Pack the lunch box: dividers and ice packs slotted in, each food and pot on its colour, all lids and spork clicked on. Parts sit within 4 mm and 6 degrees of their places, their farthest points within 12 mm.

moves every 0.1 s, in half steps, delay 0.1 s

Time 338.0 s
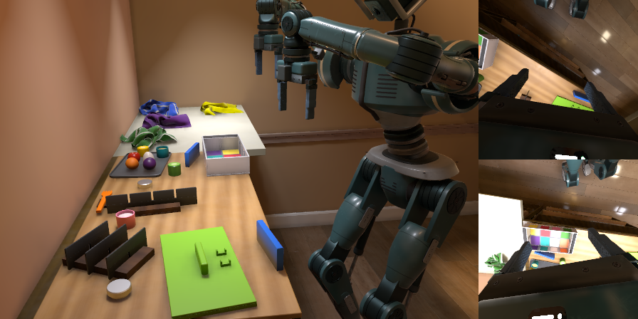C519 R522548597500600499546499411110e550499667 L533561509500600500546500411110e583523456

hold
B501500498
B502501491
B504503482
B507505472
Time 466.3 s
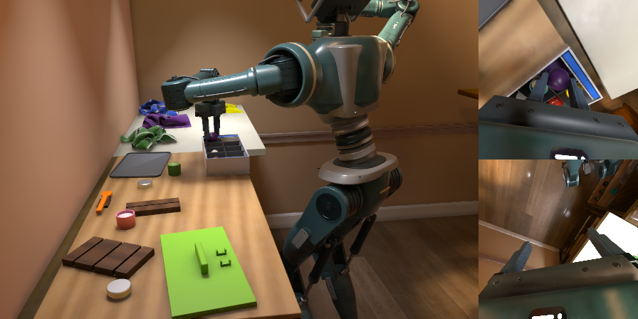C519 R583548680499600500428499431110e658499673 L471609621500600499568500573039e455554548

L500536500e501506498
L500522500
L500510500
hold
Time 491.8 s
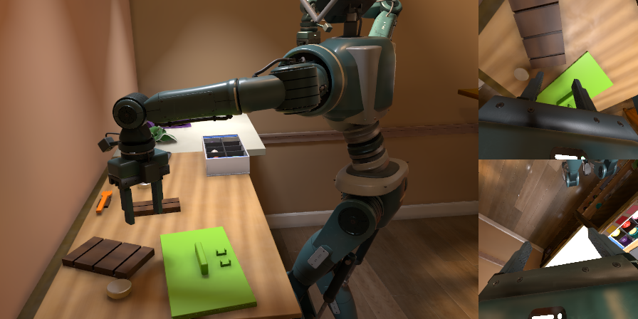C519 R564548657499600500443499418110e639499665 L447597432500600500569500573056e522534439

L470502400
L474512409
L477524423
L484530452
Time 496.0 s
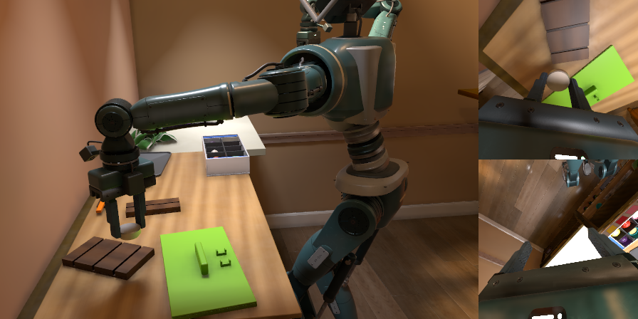C519 R564548657499600500443499418110e639499665 L447597431500600498569501573043e522534439

L531502607e524496495
L531502607e515494497
L531502607e507494500
L530502609e500498500
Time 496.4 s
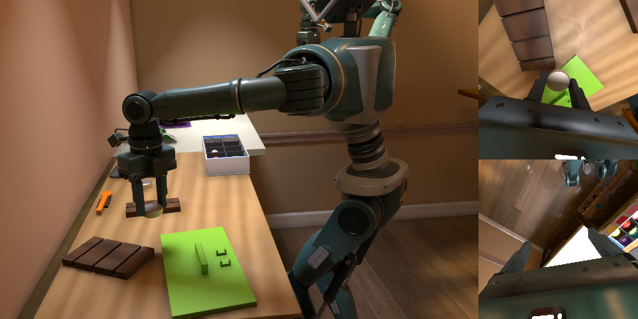C519 R564548657499600500443499418110e639499665 L454597456500600499569501573043e526532438

L531502607e493504500
L531500607
L529502606
L530502605
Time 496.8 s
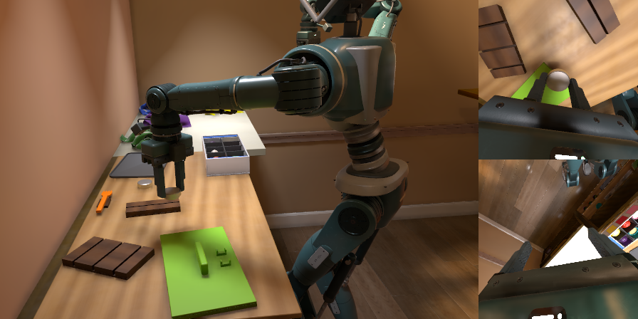C519 R564548657499600500443499418110e639499665 L460597476500600499569501573043e522533439

L530500605
L530500605
L530500605
L529500606
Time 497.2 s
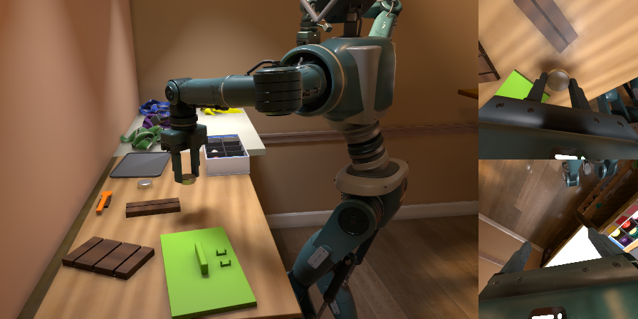C519 R564548657499600500443499418110e639499665 L467597502500600499569501573043e511535442

L528500604
L528502604
L530500605
L529500606
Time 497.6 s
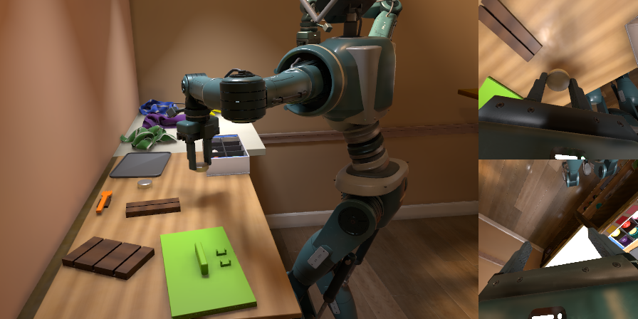C519 R564548657499600500443499418110e639499665 L473598524500600499569501573043e493541453

L527500605e412532581
L528500604e419524589
L528500604
L528500604
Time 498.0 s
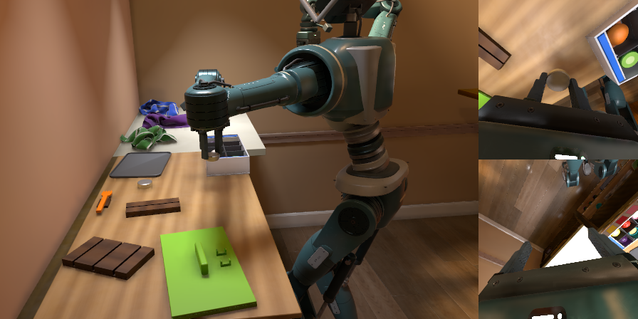C519 R564548657499600500443499418110e639499665 L479598547500600499569501573043e476547473

L529500606
L529500606
L529500606e465510621
L527500605e476504618
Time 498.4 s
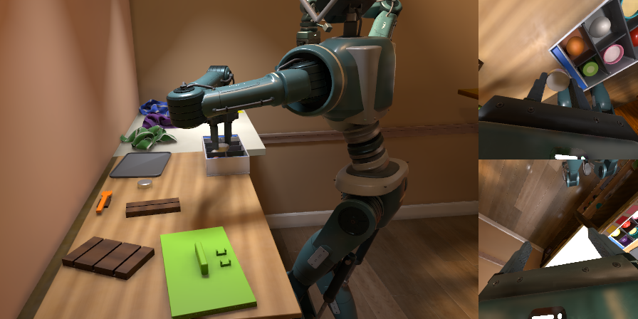C519 R564548657499600500443499418110e639499665 L485598567500600499569501573043e466551498

L528500604
L528506597
L524516583
L515524555
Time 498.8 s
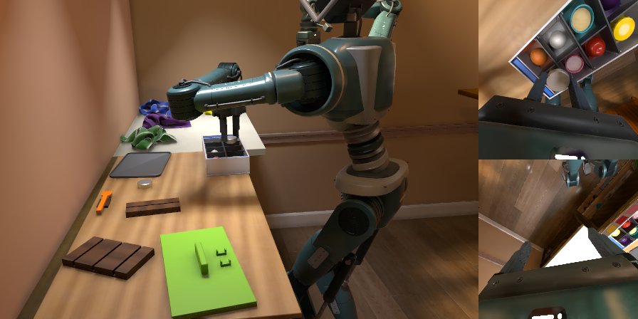C519 R564548657499600500443499418110e639499665 L491599588500600499569501573043e465553521

L506524526
L500516507
hold
hold
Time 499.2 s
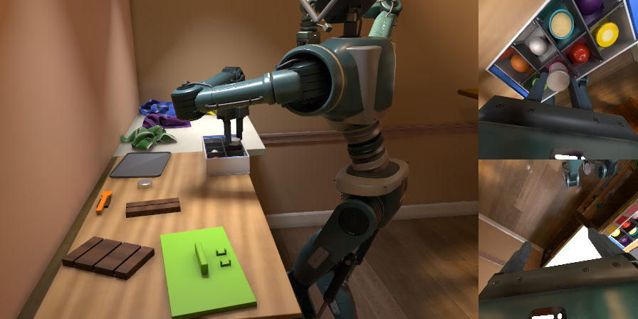C519 R564548657499600500443499418110e639499665 L492603593500600499569501573043e465555524

hold
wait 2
L502510501
L503522499
L501530498
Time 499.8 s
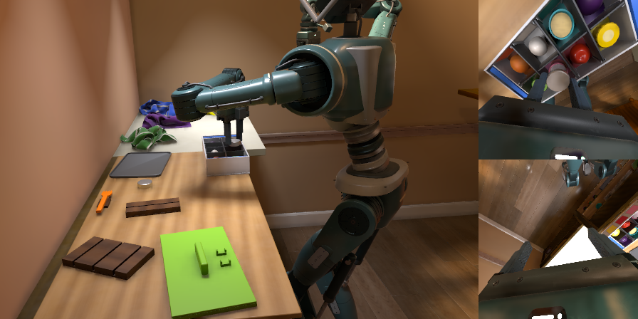C519 R564548657499600500443499418110e639499665 L492605593500600499569501573043e465556524

L500532500
L499528502
L499522502
hold
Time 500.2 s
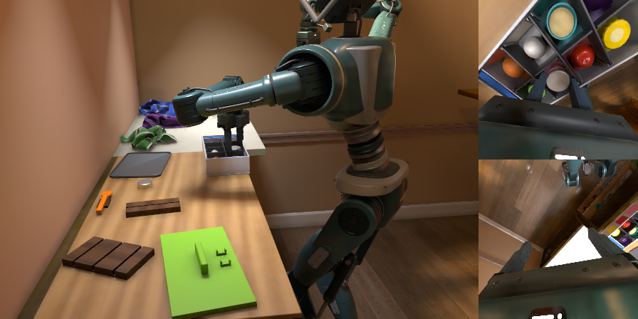C519 R564548657499600500443499418110e639499665 L492611593500600499569501573043e466558524

hold
L500500500
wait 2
L500504500
L500506500500500500510
L500506500500500500503
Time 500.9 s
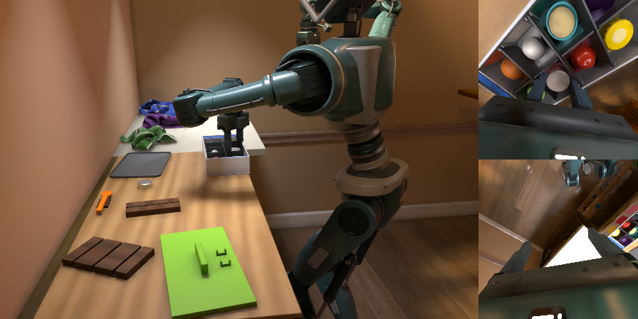C519 R564548657499600500443499418110e639499665 L492612593500600499569501573046e466559524

L500502500
L500496500
L500488500
L500484500
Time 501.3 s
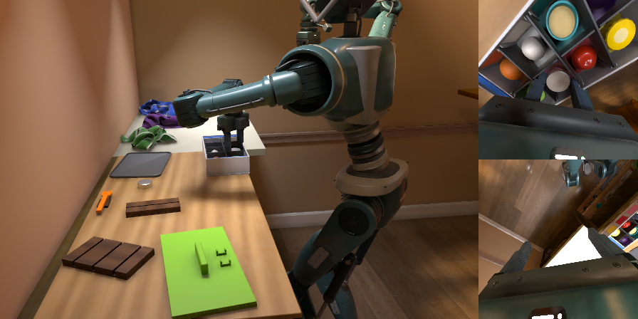C519 R564548657499600500443499418110e639499665 L492612593500600499569501573046e466559524

L500484500
hold
hold
hold
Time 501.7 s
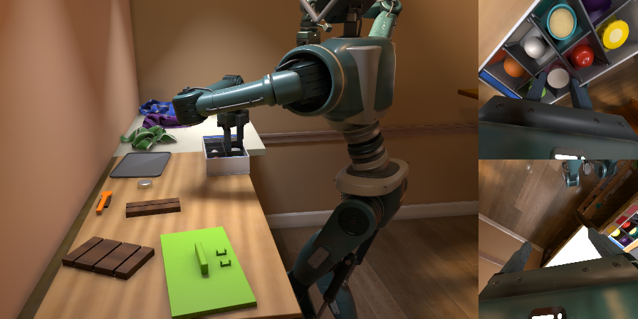C519 R564548657499600500443499418110e639499665 L492609593500600499569501573046e466558524

L500500500500500500479
hold
hold
hold
hold
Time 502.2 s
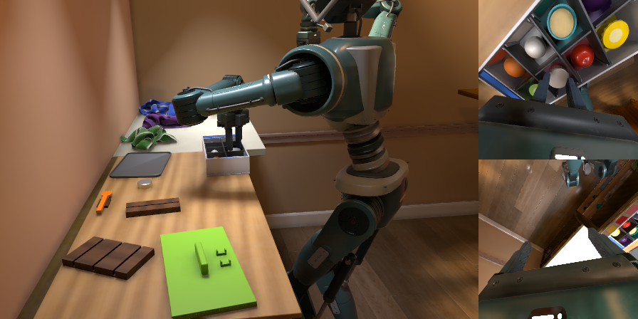C519 R564548657499600500443499418110e639499665 L492609593500600499569501573025e466558524

hold
L500504500
L500510500
L500514500
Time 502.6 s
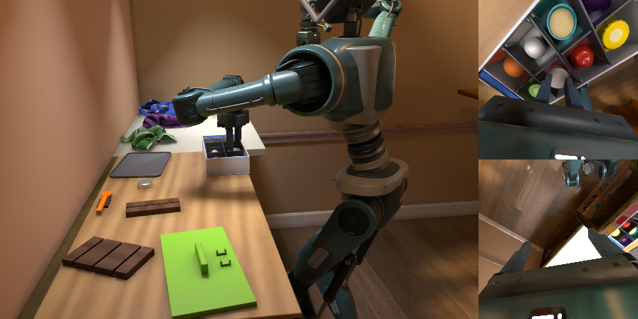C519 R564548657499600500443499418110e639499665 L492610593500600499569501573025e466558524

L500516500
L500524500
L500530500
L500532500
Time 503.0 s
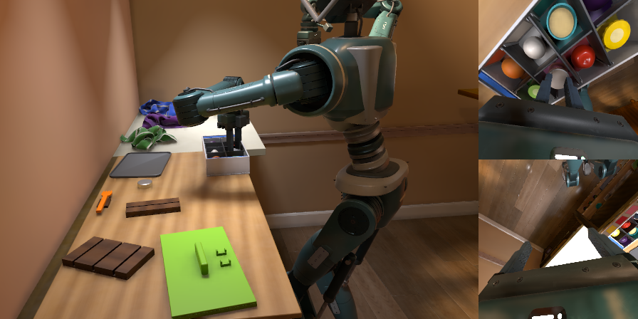C519 R565548656499600500443499418110e639499665 L492610593500600500569501573025e466558524

hold
L500528500
L500520500
L500514500
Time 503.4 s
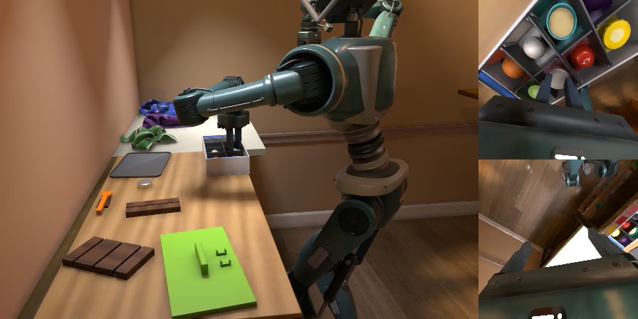C519 R564548657499600500443499418110e639499665 L492610593500600499569501573025e466558524

L500506500
L500504500
hold
hold
L500492500
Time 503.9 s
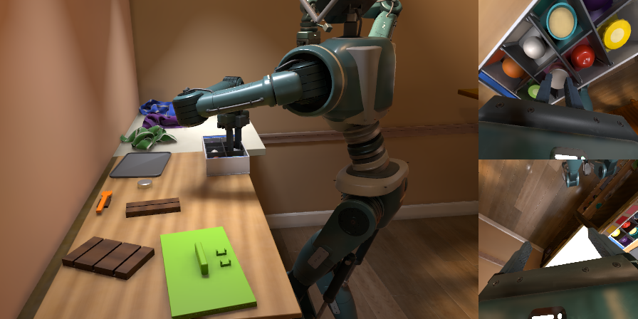C519 R564548657499600500443499418110e639499665 L492610593500600499569501573025e466558524

L498478499
L495454497
L489440491
L470448476
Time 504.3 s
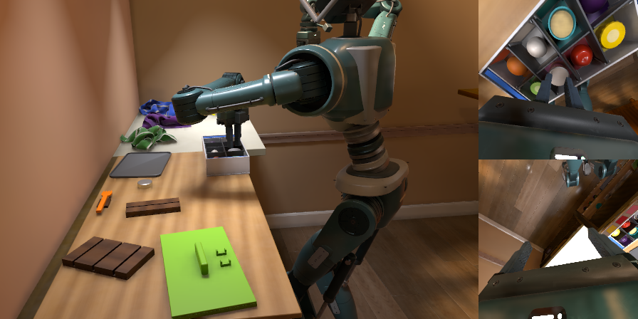C519 R564548657499600500443499418110e639499665 L491602593500600499569501573025e465554523

L448470461500500500531
L430486449
L421496441
L417500439
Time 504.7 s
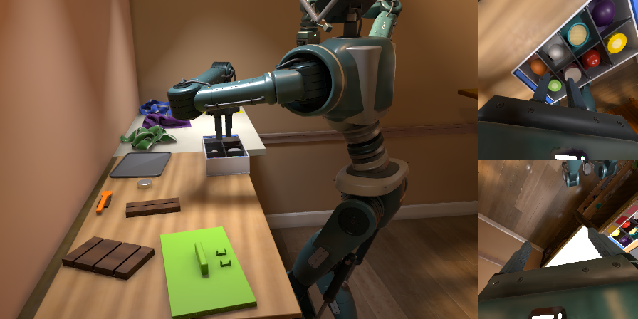C519 R564548657499600500443499418110e639499665 L477597582500600500569500573045e464551509

L417502439
L417502439
L418500437
L419500440
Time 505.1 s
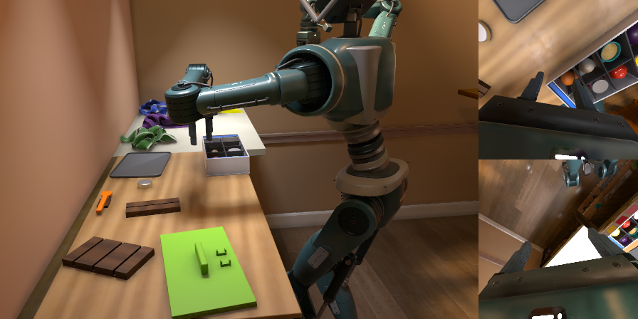C519 R564548657499600500443499418110e639499665 L460597569500600500569500573056e466550495

L419500440
L417500439e512486459
L417500439
L417500439
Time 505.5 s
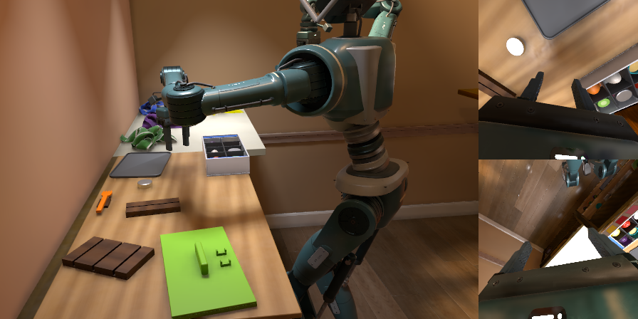C519 R564548657499600500443499418110e639500665 L444597558501600500569500573056e469548487

L419504440
L427514447
L441524457
L464530475
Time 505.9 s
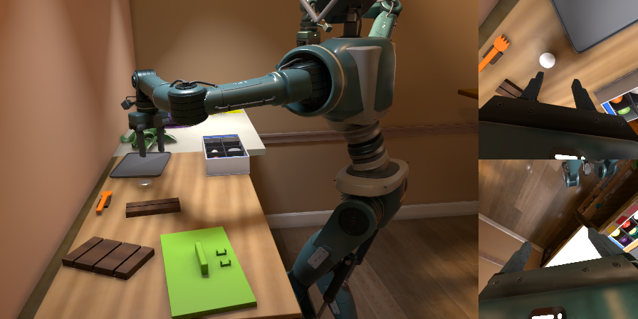C519 R564548657499600500443499418110e639499665 L428599546501600500569500573056e470548484

L484526488
L497516498
hold
hold
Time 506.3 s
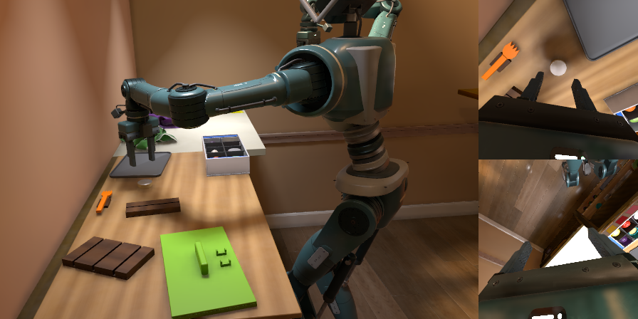C519 R564548657499600500443499418110e639499665 L425604543500600499569500573056e470549484

hold
L500508500
L500520500
L500540500
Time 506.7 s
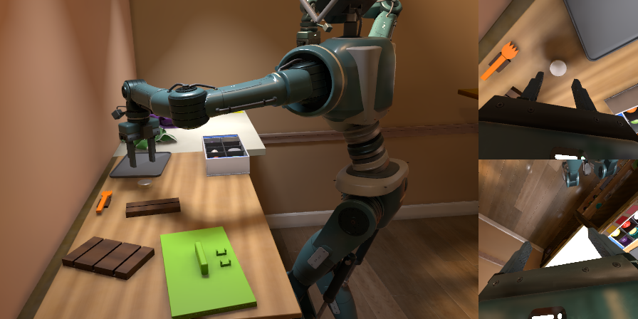C519 R564548657499600500443499418110e639499665 L425606543500600499569500573056e470550484

L500554500
L500556500
L499550502
L499538502
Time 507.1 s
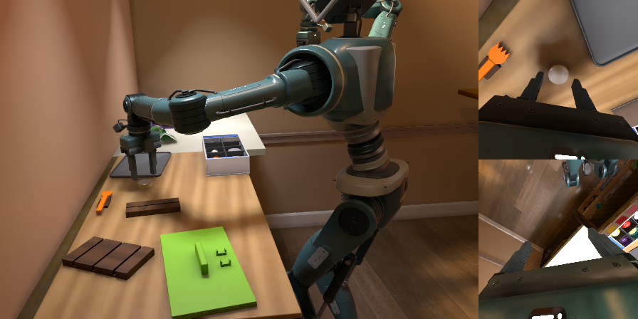C519 R564548657499600500443499418110e639499665 L425618543500600499569500573056e470554485

L500526500
L500512500
hold
hold
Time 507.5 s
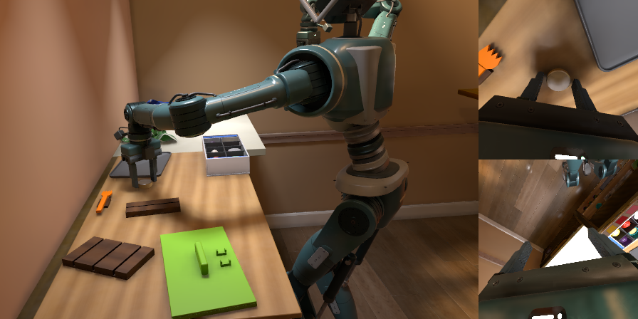C519 R564548657499600500443499418110e639499665 L425620543500600499569500573056e470555485

L500500500500500500460
L500500500500500500460
L500500500500500500460
L500500500500500500460
L500500500500500500490
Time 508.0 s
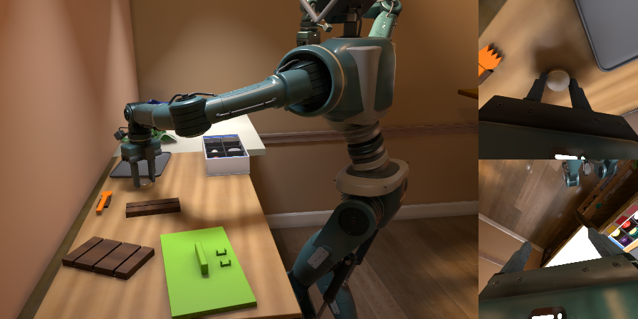C519 R564548657499600500443499418110e639499665 L425620543500600499569500573043e470555485

L500500500500500500490
L500500500500500500490
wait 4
L500488500
L501472498
L501446498
L502424501
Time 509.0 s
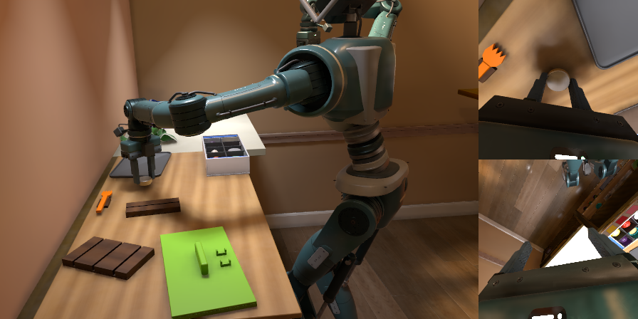C519 R564548657499600500443499418110e639499665 L425615543500600499569500573043e470553484

L505416507
L513422517
L532448541
L549474563e488492530
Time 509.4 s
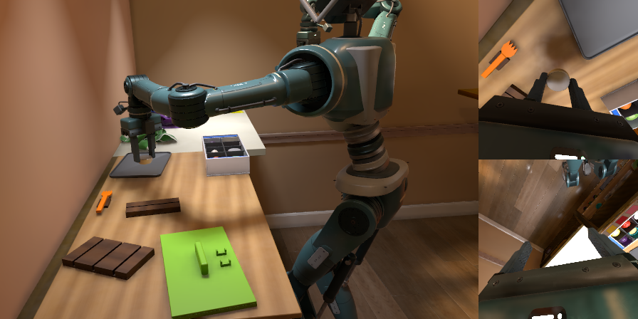C519 R564548657499600500443499418110e639499665 L430599549500600499569500573043e469549485

L560492576e485494538
L563498582
L565502583
L565500583
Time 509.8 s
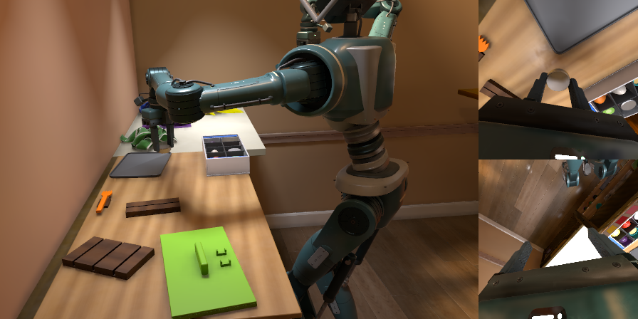C519 R564548657499600500443499418110e639499665 L441598565500600499569501573043e466549494

L565500583
L564500585
L564500585
L565500583
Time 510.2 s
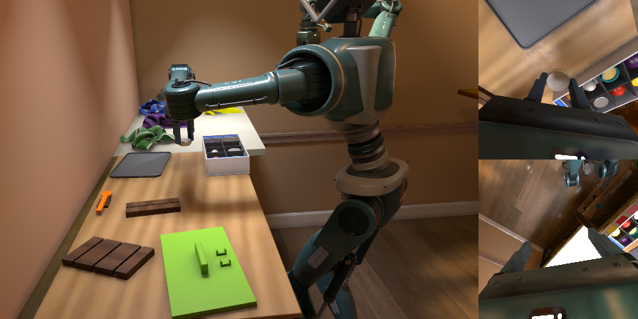C519 R564548657499600500443499418110e639499665 L455598583500600499569501573043e464550509

L565500583
L563500582
L557508577
L550516566
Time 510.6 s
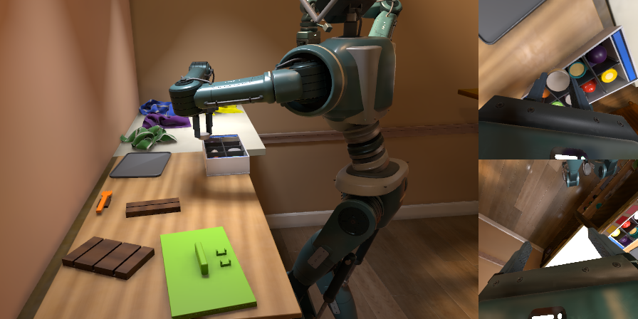C519 R564548657499600500443499418110e639499665 L469598600500600499569501573043e465551526

L532524541
L515524518
L504516505
hold
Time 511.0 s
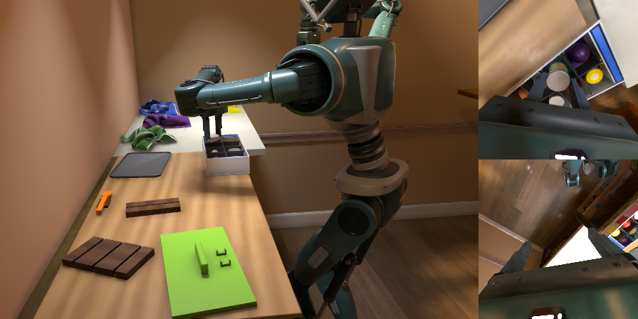C519 R564548657499600500443499418110e639499665 L473603606500600499569501573043e467554532

L500500500
hold
L500500500
L500510500
L500522500
L498530499
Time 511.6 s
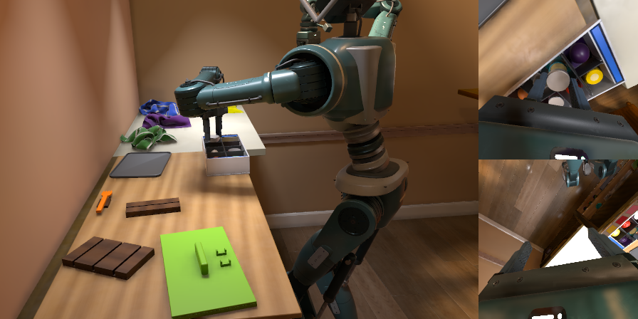C519 R564548657499600500443499418110e639499665 L473604606500600499569501573043e467555531

L499532502
L499528502
L500522500
hold
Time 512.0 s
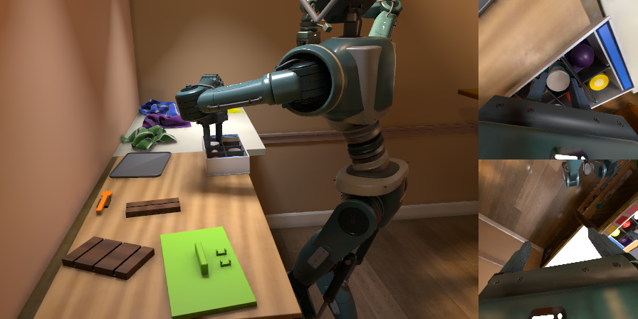C519 R564548657499600500443499418110e639499665 L473611606500600499569501573043e467557531

hold
L499500502
hold
L500500500
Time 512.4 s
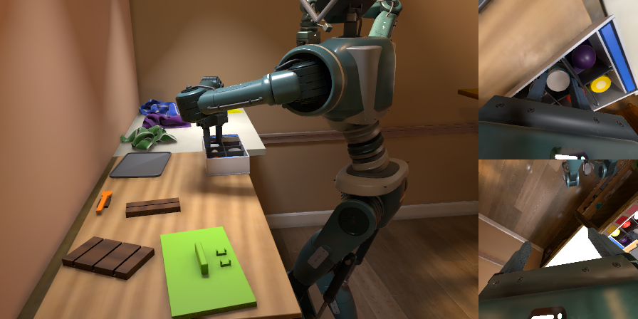C519 R564548657499600500443499418110e639499665 L473612606500600499569501573043e467557532

hold
L500504500
L500506500500500500510
L500506500500500500503
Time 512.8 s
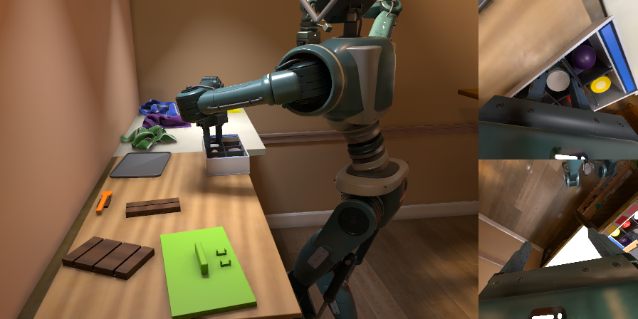C519 R564548657499600500443499418110e639499665 L473612606500600499569501573043e467558531

hold
L500496500
L500488500
L500484500
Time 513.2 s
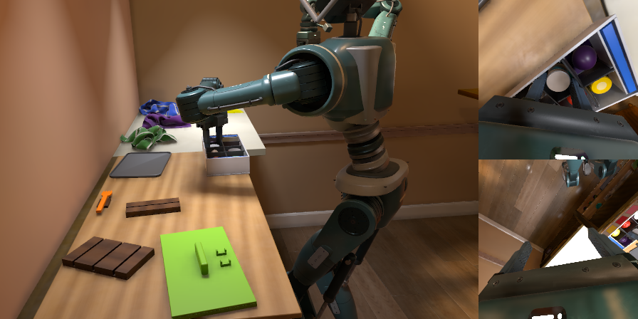C519 R564548657499600500443499418110e639499665 L473611606500600499569501573046e467557531

L500486500
L500490500
hold
hold
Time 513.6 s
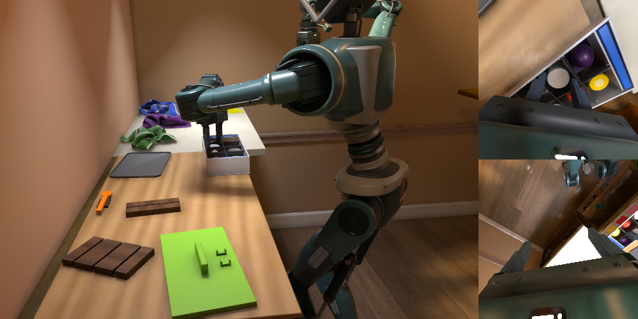C519 R564548657499600500443499418110e639499665 L473609606500600499569501573046e467556531

L500500500500500500479
hold
hold
hold
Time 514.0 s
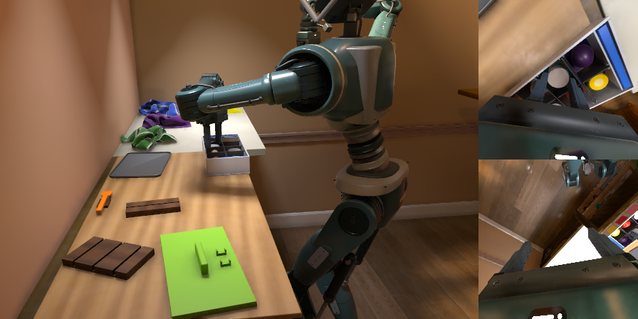C519 R564548657499600500443499418110e639499665 L473609606500600499569501573025e467556531

L500502500
L500506500
L500512500
L499516502
